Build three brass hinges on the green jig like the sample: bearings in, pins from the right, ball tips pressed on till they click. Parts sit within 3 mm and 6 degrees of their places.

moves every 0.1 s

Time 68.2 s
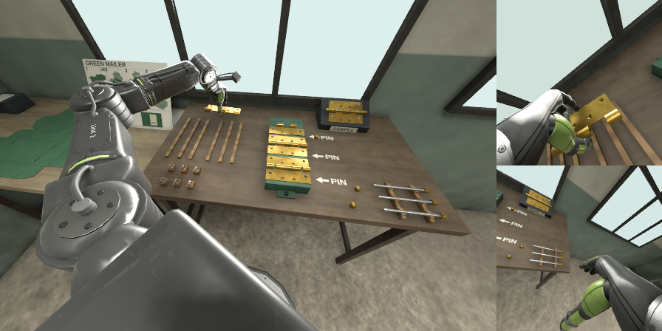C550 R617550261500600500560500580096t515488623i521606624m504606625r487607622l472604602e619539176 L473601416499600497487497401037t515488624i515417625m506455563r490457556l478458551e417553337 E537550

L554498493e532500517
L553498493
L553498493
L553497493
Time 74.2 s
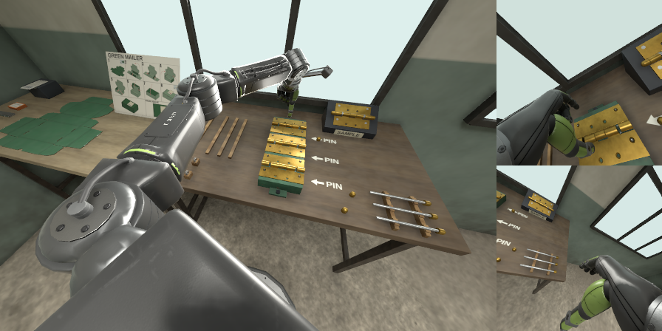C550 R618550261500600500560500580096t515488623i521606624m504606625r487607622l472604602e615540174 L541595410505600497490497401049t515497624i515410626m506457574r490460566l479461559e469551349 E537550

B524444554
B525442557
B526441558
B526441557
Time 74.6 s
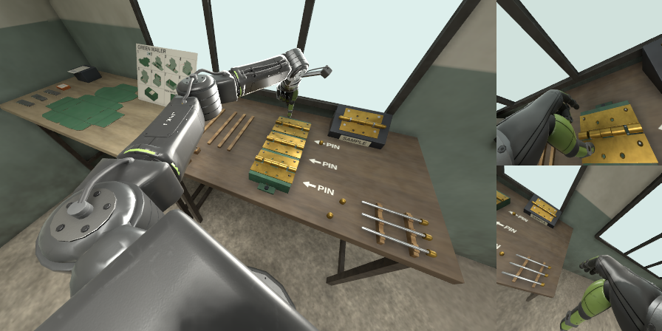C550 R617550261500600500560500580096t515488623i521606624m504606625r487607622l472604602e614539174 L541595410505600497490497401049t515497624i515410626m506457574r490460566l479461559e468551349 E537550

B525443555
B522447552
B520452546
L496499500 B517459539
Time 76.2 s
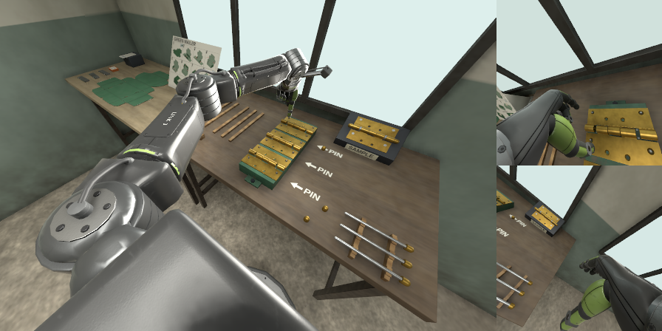C550 R617550261500600500560500580096t515488623i521606624m504606625r487607622l472604602e619539175 L540595409505600497490497401049t515497624i515410626m506457574r490460566l479461559e469551348 E537550

Lt500501500i500499500
Lt500505500i500494500
Lt500510500i500489499
Lt500513499i500487498
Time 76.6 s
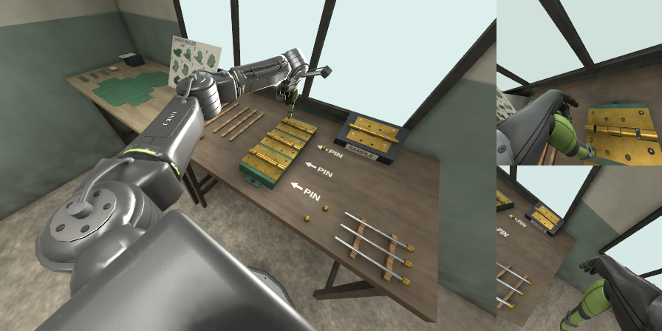C550 R617550261500600500560500580096t515488623i521606624m504606625r487607622l472604602e619539176 L540595410505600497490497401060t515505625i515401625m506457574r490460566l479461559e469551348 E537550

Lt500510498
hold
hold
Lt500501500
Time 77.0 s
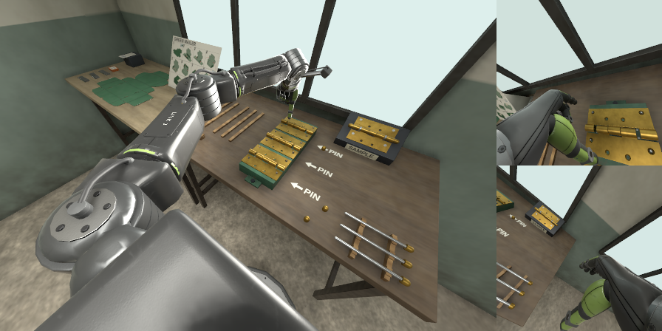C550 R617550261500600500560500580096t515488623i521606624m504606625r487607622l472604602e619539176 L540595409505600497490497401071t515512623i515395624m506457574r490460566l479461559e469551348 E537550

hold
hold
Ri501500500r500495501
Rm501500500r500472499l501485506
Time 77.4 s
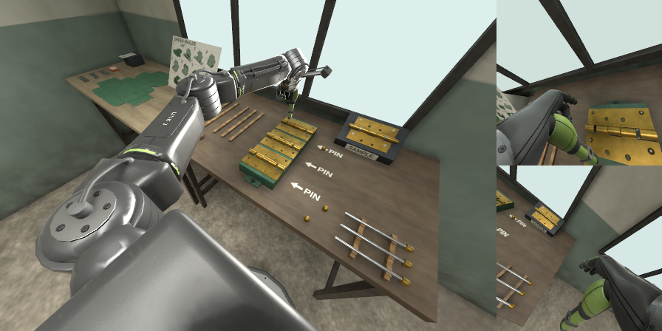C550 R617550261500600500560500580096t515488623i522605624m504606625r487603622l472604602e619539176 L540595409505600497490497401071t515512623i515395624m506457574r490460566l479461559e469551348 E537550

Ri502500500m502500500r501440477l505454502
Rr502442452l507437477
Rr505467448l506453454
Rr502492471l504482458
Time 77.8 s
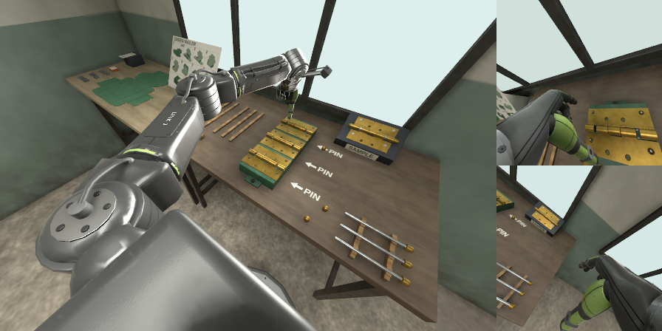C550 R617550261500600500560500580096t515488623i523606624m506606625r490540573l478537573e619539176 L540595409505600497490497401071t515512623i515395624m506457574r490460566l479461559e469551348 E537550

hold
Rr500500498l501500496
Rt500504501i501494501m500495500r500501496l501501497 L498499499t500496501i500507501
Rt500512501i500485501m500488500 L487500498500502500500t500489501i500517498
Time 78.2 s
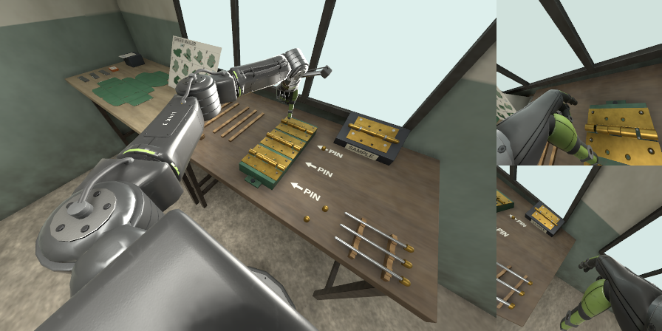C550 R617550261500600500560500580096t515490624i524601625m506603625r490540567l479539561e619539176 L540595409505600497489497401066t515510624i515400625m506457574r490460566l479461559e468551348 E537550

Ri500486501m500488500l500501498 L472501498500503500500i500516496
Rt500513500i500489500m500488500 L457502497501505500500t500488499i500515487
Rt500512500i500489500m500488500 L448503496501506500500t500489494i501512485
Rt500513500i500489500m500488500 L444503496500507500500t500487487i501511489
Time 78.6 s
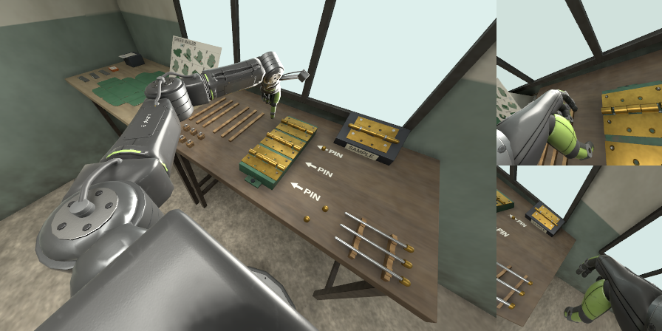C550 R617550261500600500560500580064t515507624i523584626m506587625r490540566l479539559e619540175 L521597408504600498482499402039t515493621i516422610m506457574r490460566l479461559e450552348 E537550

Rt500513500i500489500m501488500 L445503496500507500500t501489484i502510495
Rt500512500i500488500m501488500 L445503495500507501500t501489488i501508499e449500487
Rt500510500i500488500m500488500 L445503495500507501500t501488494e450498483
Rt500509500i500494500m500488500 L445503495500507501500t500493499i500501500
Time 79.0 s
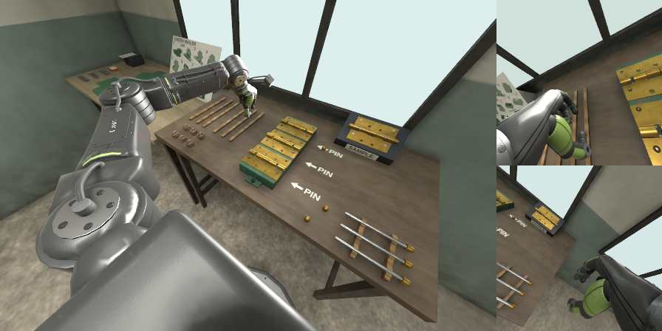C550 R617550261500600500560500580035t515521624i523570626m506572625r490540566l479539559e619539176 L498599406503600498472499404020t516479607i517431608m506457574r490460566l479461559e427553342 E537550

Rt500509500i500494500m500495500 L445503495501507500500t500500499i501504499m500500499r500500499
Rt500503500m500495500 L445503495501507500500i500501500m500499500r499500500
Rt500503500m500498500 L445504496500506501500t501499499r499500500
Rt500504499i500497499m500496499 L445504496500506501500m500500501r500500501
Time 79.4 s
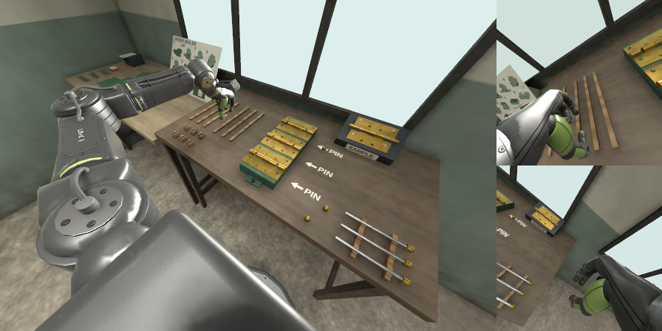C550 R617550261500600500560500580024t515527624i523565626m506566625r490540566l479539559e619539176 L474601404502600498462499407019t517478606i517432608m506456574r489460566l479461559e410553332 E537550

Rt500502500i500500499m500499500 L445503495500507500500t501495500r501500500
L445503495501507500500t500498500i501502499m500500499
Ri500501500 L445503495501507501500t500498500i500499500m500500499
L446503495501507501500i500499500
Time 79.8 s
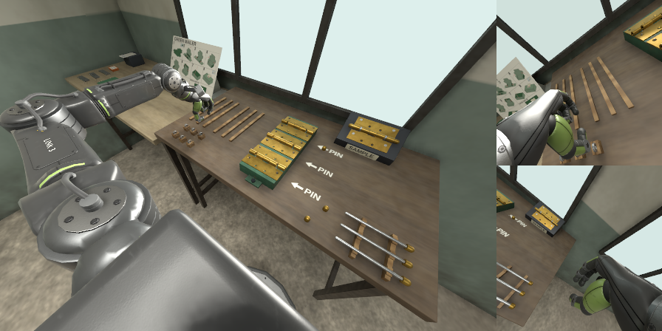C550 R617550261500600500560500580022t515528624i523565625m506565625r490540566l479539559e619539176 L450602402501600499453500412016t517475606i517432607m506456574r490460566l479461559e397552320 E537550

L446503495500507501500m500500501
L445503495500507501500
L446504495501507501500
L449509496501507501500
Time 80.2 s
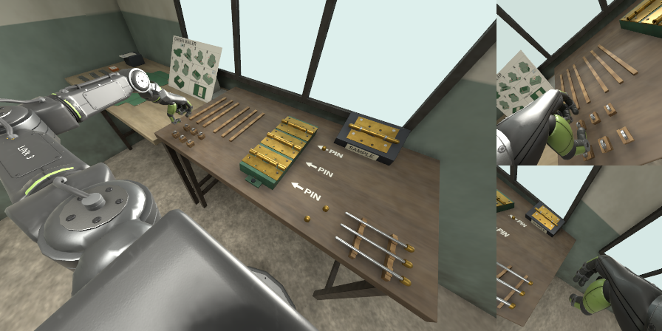C550 R617550261500600500560500580022t515528624i523565625m506565625r490540566l479539559e620539176 L427605400500600500444500417016t517475606i517431608m506456575r490460566l479461559e391550311 E537550

L453515496500506501500e494503492
L469520497500504500500
L487522499
L498515500
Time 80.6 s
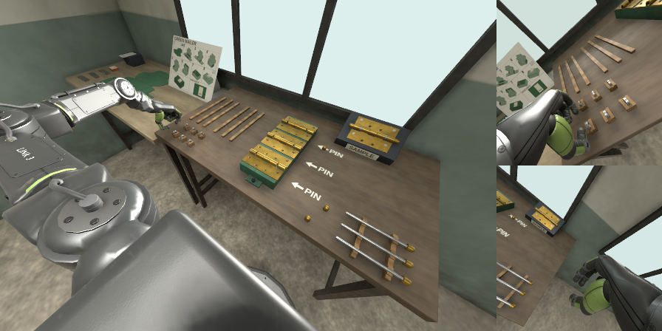C550 R617549261500600500560500580022t515528624i523565625m506565625r490540566l479539559e620539176 L416613400501600500440500420016t517475606i517431608m506456575r490460566l479461559e390550309 E537550

hold
L501499499
hold
hold
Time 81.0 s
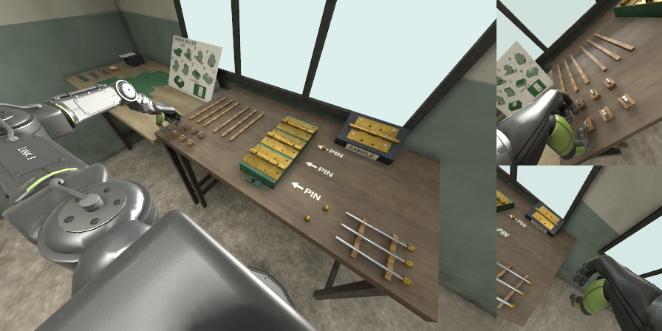C550 R617549261500600500560500580022t515528624i523565625m506565625r490540566l479539559e620539176 L416614399500600500440500420016t517475606i517431608m506456575r490460566l479461559e390550309 E537550

hold
L502499500
R502500499
L502498500
hold
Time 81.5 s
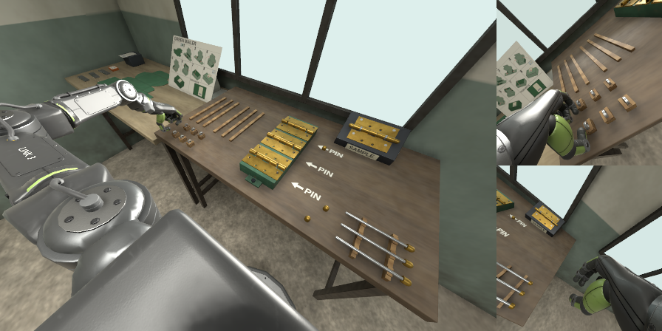C550 R618550261500600500560500580022t515528624i523565625m506565625r490540566l479539559e620539176 L416614400500600500440500420016t517475606i517431608m506456575r490460566l479461559e390550309 E537550

hold
hold
L501506498
L501513498500501501500t500499500i500501500
L501515498t500497499i500503499m500500499
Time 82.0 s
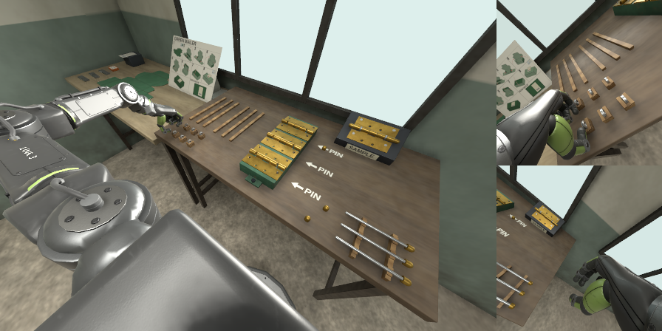C550 R618550261500600500560500580022t515528624i523565625m506565625r490540566l479539559e620539176 L416616399500600500440500420015t517474606i517431608m506456575r490460566l479461559e390551310 E537550

L501513499t500498500i500503500
L501508499t500497499i500503499r500500499
Lt500501501i500500501r499500500
Lt500497499i500503499m500500499r500500499l500500499
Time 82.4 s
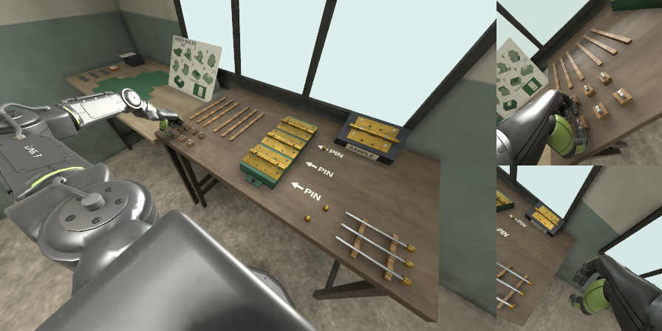C550 R618550261500600500560500580022t515528624i523565625m506565625r490540566l479539559e620539176 L416620399500600500440500420011t517472606i517434607m506456574r490460566l479461559e391551310 E537550

Lt500497501i500504501m500500501r500500501l500500501
Lm500500501l500500501
Lt500497501i500504501
Lt500497500i500505500
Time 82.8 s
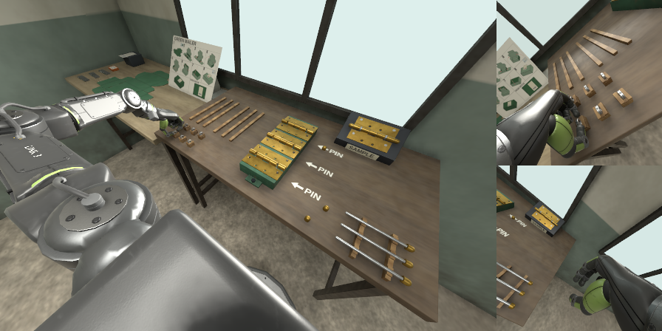C550 R618550261500600500560500580022t515528624i523565625m506565625r490540566l479539559e620539176 L416620399500600500440499420006t517469607i518438608m506456574r490460567l479461560e391551310 E537550

Li501505500
Lt500502499i500501499
Lt501497498i501504497m500500499r500500499l500500499
Lt501492496i501508495m500500497r500500497l500500497
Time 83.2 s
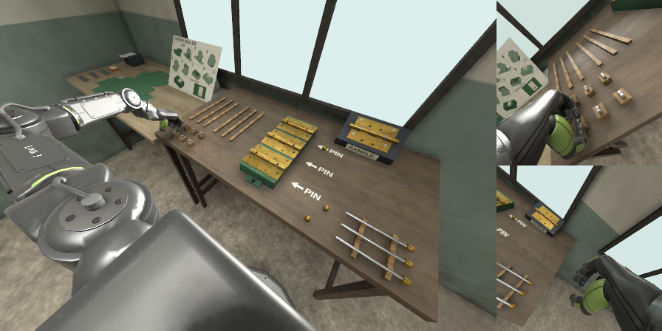C550 R618550261500600500560500580022t515528624i523565625m506565625r490540566l479539559e620539176 L416620399500600500440499420006t517469606i518440608m506456574r490460566l479461560e391551310 E537550

Lt501489495i502510495l501500497
Lm500500497r500500497
Lt501488494i502511494m500500497r500500497l501499498
Lm500500497r500500497l500500498
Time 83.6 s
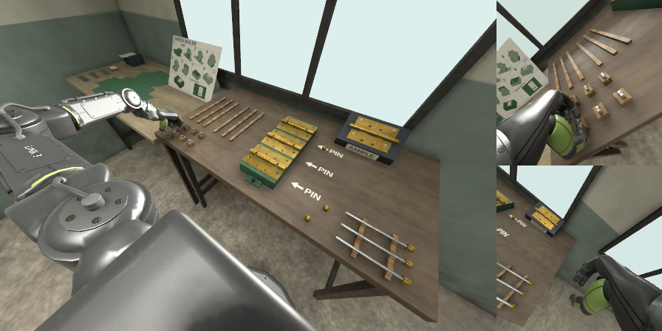C550 R618550261500600500560500580022t515528624i523565625m506565625r490540566l479539559e620539176 L416620399500600500440499420005t518468607i518440608m506456570r490460563l479460557e391551310 E537550

Lm500500497r500500497l500500498
L500497499m500500497r500500497l500500498
L500486499
L502473499m500500497r500499497l500499498
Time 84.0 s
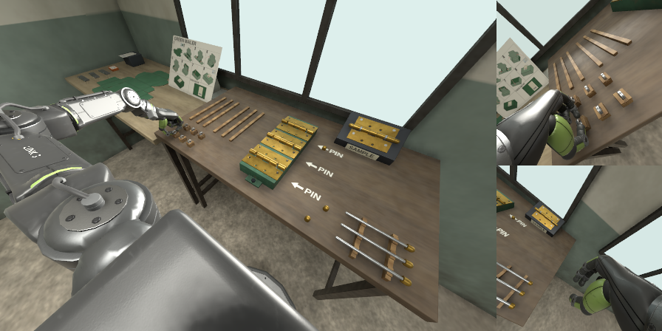C550 R618550261500600500560500580022t515528624i523565625m506565625r490540566l479539559e620539176 L416618399500600500440499420005t518468607i518440608m507456566r491460559l479460554e390551310 E537550

L509462496501500500500
L517459490502500501500
L531470484502500503500m500499498r499499499l500499498
L542485479502500504500e495497491
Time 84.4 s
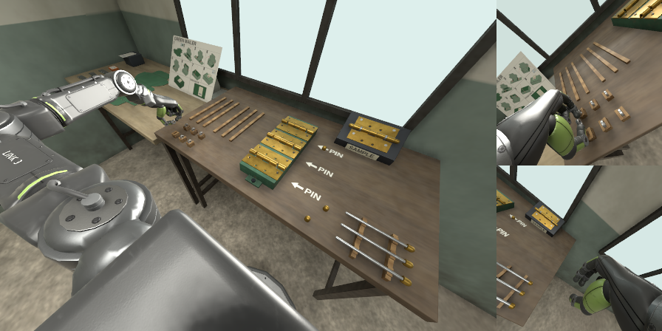C550 R618550261500600500560500580022t515528624i523565625m506565625r490540566l479539559e620539176 L423604395498600502440500420005t518468607i518440608m507456564r490459557l478459552e388548305 E537550

L548495476503500504500e497498494
L549498476503500504500r500499499e499499498
L549500476503500504500
L549499476503500503500
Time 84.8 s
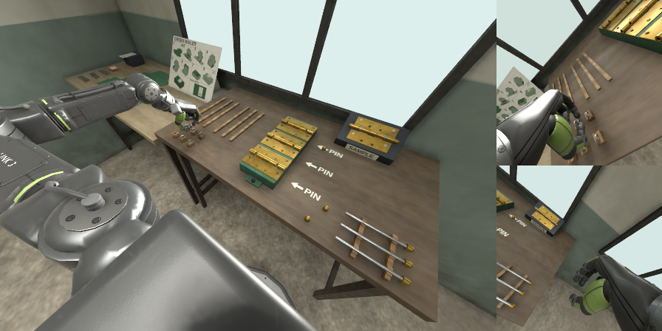C550 R618550261500600500560500580022t515528624i523565625m506565625r490540566l479539559e619540176 L444603386491599507439500420005t518468607i518440608m507455563r490458556l478458551e387548304 E537550

L549499476503500503500
L548499476502500504500
L548499476502500504500
L549499476503500504500
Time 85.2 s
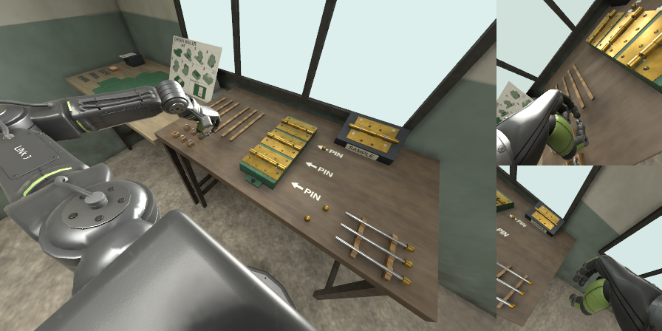C550 R618550261500600500560500580022t515528624i523565625m506565625r490540566l479539559e619539176 L464603375485598511439500421005t518468607i518440608m507455563r490458556l478458551e391549312 E537550

L549499476503500504500
L548499476503500504500
L548500476503500504500
R500499499 L548500476503500504500e545509540
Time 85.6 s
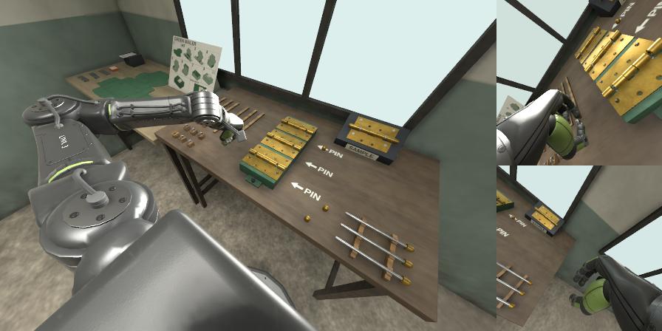C550 R618550261500600500560500580022t515528624i523565625m506565625r490540566l479539559e619539176 L485602365479597516439500421005t518468607i518440608m507455563r490458556l478458551e404554327 E537550

L548499476503500504500
L548498476503500504500
L548499475503500504500
L547499476503500504500
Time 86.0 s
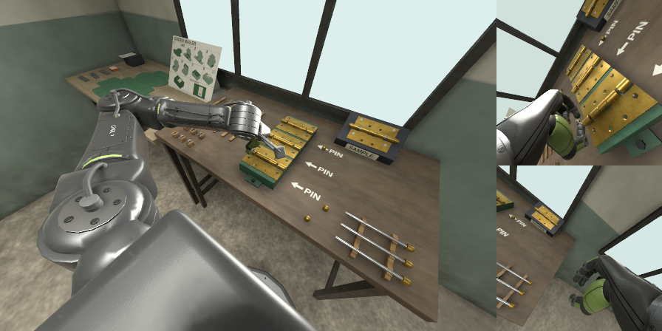C550 R618550261500600500560500580022t515528624i523565625m506565625r490540566l479539559e619539176 L506602355474594520439500421005t518468607i518440608m507455563r490458556l478458551e428557342 E537550

L547501476503500504500
L544503477503500504500e565503512
L529510484
L513515492
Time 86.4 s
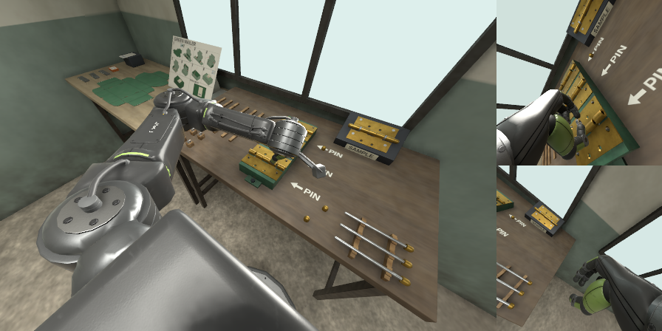C550 R618550261500600500560500580022t515528624i523565625m506565625r490540566l479539559e618539176 L523604347469592524439500420005t518468607i518440608m507455563r490458556l478458551e453560348 E537550

L502513497500500500500
hold
hold
hold
